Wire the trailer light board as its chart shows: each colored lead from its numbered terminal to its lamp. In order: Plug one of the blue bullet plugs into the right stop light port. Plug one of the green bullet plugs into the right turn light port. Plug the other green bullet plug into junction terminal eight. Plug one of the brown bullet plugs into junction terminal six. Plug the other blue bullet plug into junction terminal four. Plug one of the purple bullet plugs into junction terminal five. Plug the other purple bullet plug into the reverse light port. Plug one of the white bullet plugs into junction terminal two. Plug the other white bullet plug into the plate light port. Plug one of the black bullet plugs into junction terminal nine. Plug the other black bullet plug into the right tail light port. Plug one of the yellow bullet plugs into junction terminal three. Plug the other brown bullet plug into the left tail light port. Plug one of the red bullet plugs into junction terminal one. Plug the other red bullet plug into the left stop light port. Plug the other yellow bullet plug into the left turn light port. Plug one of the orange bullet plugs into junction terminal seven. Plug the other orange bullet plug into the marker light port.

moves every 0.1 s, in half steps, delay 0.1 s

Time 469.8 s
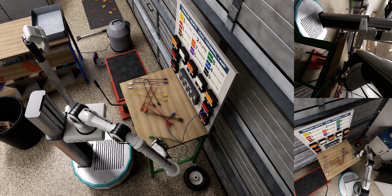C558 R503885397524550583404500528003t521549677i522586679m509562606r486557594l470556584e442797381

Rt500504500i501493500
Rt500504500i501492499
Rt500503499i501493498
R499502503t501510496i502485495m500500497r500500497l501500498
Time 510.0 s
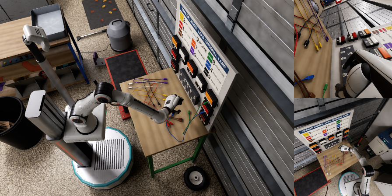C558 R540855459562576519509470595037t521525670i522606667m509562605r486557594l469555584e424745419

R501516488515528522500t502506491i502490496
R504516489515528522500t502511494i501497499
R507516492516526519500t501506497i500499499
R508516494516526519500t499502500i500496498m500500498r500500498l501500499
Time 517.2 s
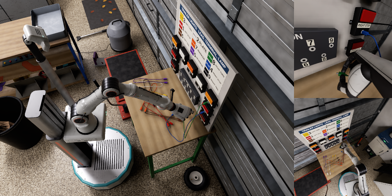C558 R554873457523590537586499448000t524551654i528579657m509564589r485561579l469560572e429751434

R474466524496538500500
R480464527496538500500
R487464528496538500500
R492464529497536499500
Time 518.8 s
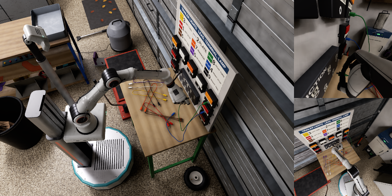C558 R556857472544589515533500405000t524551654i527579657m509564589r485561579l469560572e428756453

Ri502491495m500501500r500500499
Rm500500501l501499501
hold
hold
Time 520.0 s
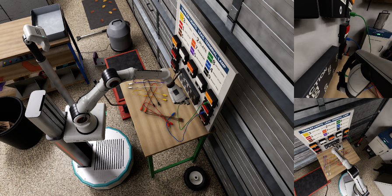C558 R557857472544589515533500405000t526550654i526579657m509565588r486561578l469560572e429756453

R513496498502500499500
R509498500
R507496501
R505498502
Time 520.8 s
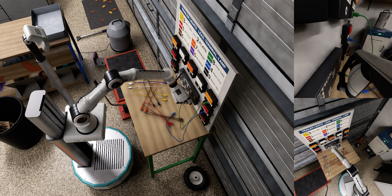C558 R561857473544588515532500405000t525550654i526579657m509565588r486561578l469560572e431759454

Rt503516492i503484491
Rt503518491i503483490
Rt504520490i504481488
Rt503520490i501479487
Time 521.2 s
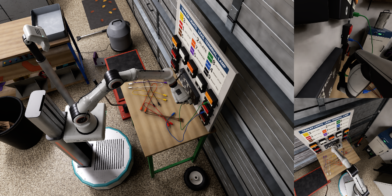C558 R561857473544588515532500405000t526551654i529579657m509564589r486561579l469560572e431760454

Ri498479486
Rt505520490i502479487
hold
hold
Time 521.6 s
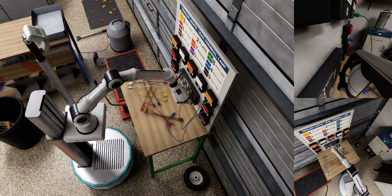C558 R561857473544588515532500405000t524551654i526579657m509564589r486561579l469560572e431760454

hold
hold
hold
hold
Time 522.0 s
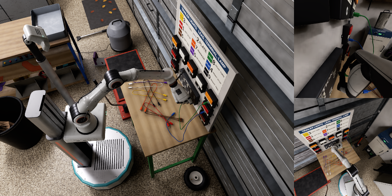C558 R561857473544588515532500405000t525551654i527579657m509564589r486561579l469560572e431760454

hold
hold
R500500500
R501500502
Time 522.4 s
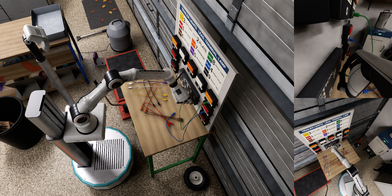C558 R561857473544588515532500405000t525551654i527579657m509564589r486561579l469560572e431760454

R504500505
R506498504
R509498505
R510498506
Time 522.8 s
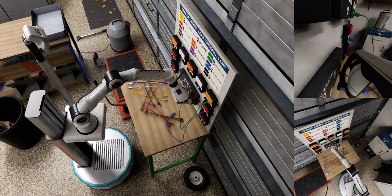C558 R561857473544588515532500405000t525551654i527579657m509564589r486561579l469560572e432760454

R512498506
R512498507
hold
hold
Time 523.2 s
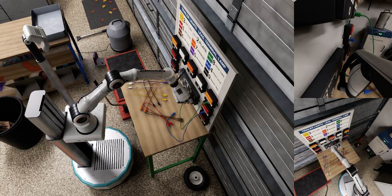C558 R563857474544588515532500405000t524551654i527579657m509564589r486561579l469560572e433762454

hold
R501498502
R496498500
R494498501
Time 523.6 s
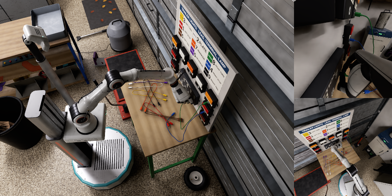C558 R563857474544588515532500405000t525551654i527579657m509564589r486561579l469560572e432762454

R493498499
hold
hold
hold
R496498500t504516493i502484491
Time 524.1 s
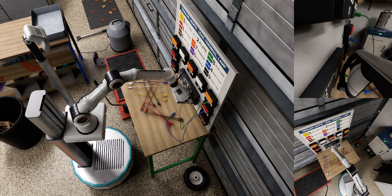C558 R562857474544588515533500405000t526551654i527579657m509564589r486561579l469560572e432761454

Rt501505498i500494497
R498498501t500499500i500501500
Rt500498500
Rt500498500i500502500
R492496497t500497500
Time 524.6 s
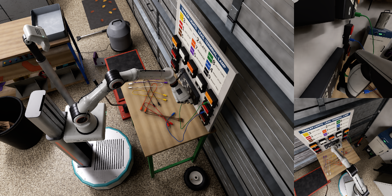C558 R562857474544588515533500405002t526549654i527581657m509564589r486561579l469560572e432761454

R473482491t499495500i499506500m500499503r500499502l500499502
R454464482t499496500i498508499m500499508r500500505
R445448478t499498500m500497510r500498505l501497507
R445442478i499502499m500499510r500497509l501499504
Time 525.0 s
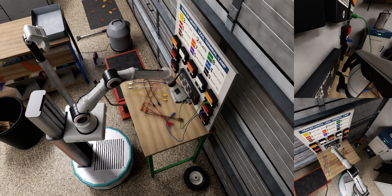C558 R557854473544588516533500405008t525545654i526587657m509563592r486560582l468559574e428755453

R453442481i500499500m500500508l501498507
R464446484m500501506r500501505l501499506
R472456487r500500503
R480464490r500500503
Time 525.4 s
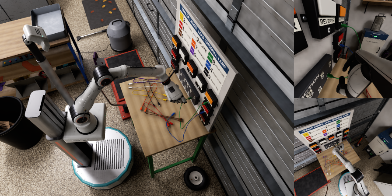C558 R547842469545588516533500406009t525545654i525589657m509562604r486558590l469556581e418744448

R488480493l501500501
Rr500499502
Rl500500501
hold
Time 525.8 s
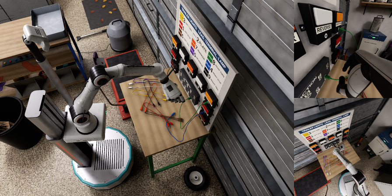C558 R545837468544588515533500405009t525545654i525589657m509562605r486558593l470556584e415741447

R496496497
hold
Rt500499502i499502503
Rt500491510i497514514
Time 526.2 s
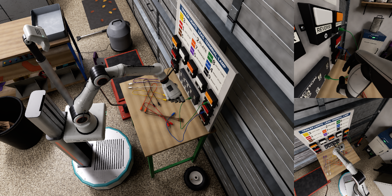C558 R545837468544588515533500405009t525545654i525589657m509562605r486557594l469556585e415741447

Rt499472521i496536521
Rt500453520i496550516
Rt500451510i500542505
Rt498467500
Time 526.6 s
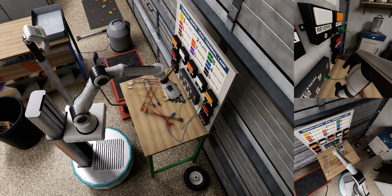C558 R545837468544588515533500405055t524518675i520625679m509562605r486557594l469556585e415741447

Ri501507498
Rt497495499i500503499
hold
hold
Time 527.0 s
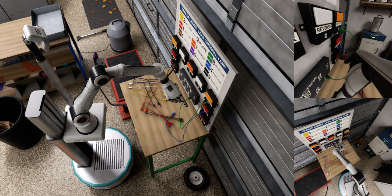C558 R545837468544588515533500405098t522485675i521647677m509562605r486557594l469556585e415741447

R478498491499498503500t500503501i500499501
R456498483496492506500t500508502i500493502
R445494478494484510500t500513502i500489502
R442496477491476513500t500512500i500486501
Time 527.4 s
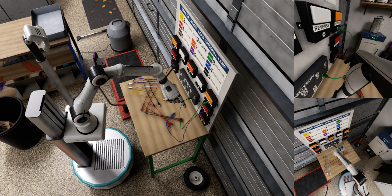C558 R540837466542590515535500406095t522487676i522646677m509562605r486557594l469556585e411739446

R447498477491470513500t500510500i500488500
R450498480491468513500t500509499i500490499
R456496481490466511500t500512500i500489500
R458496482490464511500t500512500i500488500
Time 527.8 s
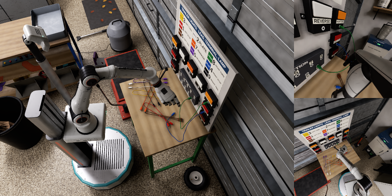C558 R528837462530594517554497416072t522502677i522629678m509562605r486557594l469556585e402732440

R458498482491466509500t500512500i500487500
R459498484490466507500t500510500i500488500
R457498485490464507500t500510500i500488500
R456496483490464507500t500510500i500488500
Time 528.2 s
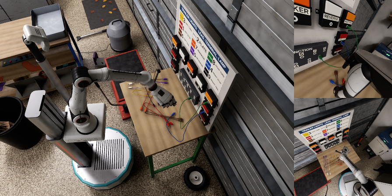C558 R519837459519597515575495434050t522516677i522614678m509562605r486557594l469556585e393728435

R455496484489464505500t500509500i500488500
R455498484488464503500t500510500i500488500
R455500484489464501500t500510500i500489500
R456502481488466499500t500511500i500495500
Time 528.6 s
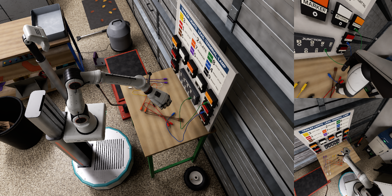C558 R509837456512599511590494458031t522528677i522599678m509562605r486557594l469556585e383725430

R456506481487466500500t500511500i500496500
R457512481487466500500t500507498i500491498m500500499r500500498l501500499
R461520479487466500500t499500500i500498500m500500501r499500500l501500500
R466526476485466501500t500501500i500498500
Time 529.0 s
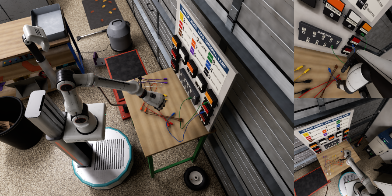C558 R500839451511599504598490484014t522541677i522591678m509562605r486557594l470556585e374724426

R474536475485466501500t501513497i502490497m500500498r500501498l500500498
R482542476485466501500t500501500i499501500m499500500r501500500l500499500
R490546478485466501500t500499501l500500501
R497546479484466499500t499494502i498508502r500500502
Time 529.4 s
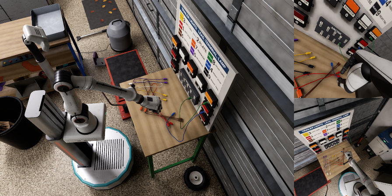C558 R494846446511599494599490511003t522548675i523583676m509562604r486557592l470556583e373724426

R501550479484466499500
R503550479485466496500
R505550478484468494500i500502500
R506548480483468493500
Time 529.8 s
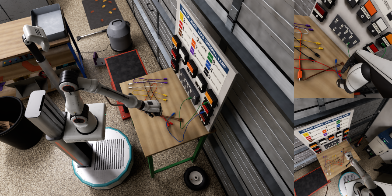C558 R495857441515598485592491538012t521542677i522589678m508562606r486557594l470556585e381725426

R512548483485468492500
R517546485485468492500i500501500
R524542490485468487500m499500500
R529534495486468485500i501501500
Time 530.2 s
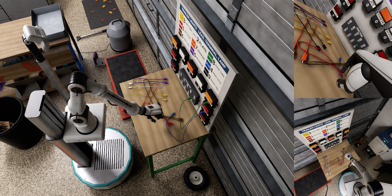C558 R498868437525594478579493560013t521542677i522590678m508562606r486557594l470556585e393727425

R533526500485470483500
R536520505485470483500
R535516508486470480500m499500499
R536510509487472477500
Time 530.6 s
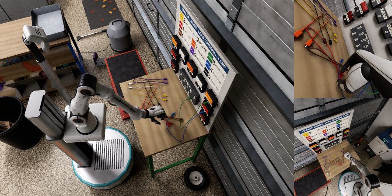C558 R506874437541588475562493578013t521542677i523590678m508562606r486557594l470556585e404732424

R535506512485474478500
R536504514485474478500i500501501m499499500
R536504514486474476500i501501501m498499500
R537504513486476476500
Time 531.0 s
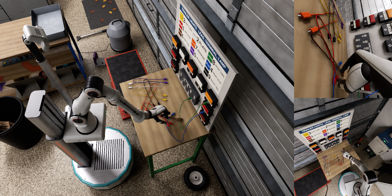C558 R516875440560577476543495590013t521542677i524591678m507563606r486557594l470556585e412736424

R540504514487480477500i501500500
R544504517488482479500
R548502517491484482500m499500500
R550500516493488486500i500501500m498500500
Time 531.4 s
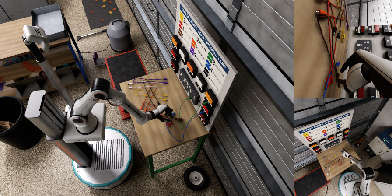C558 R526876443575563479528499596013t521542677i526590678m505562606r486557594l470556585e420742424

R545500514497494490500
R535500512i501501500
R519498507501498497500m498500499
Ri501501500
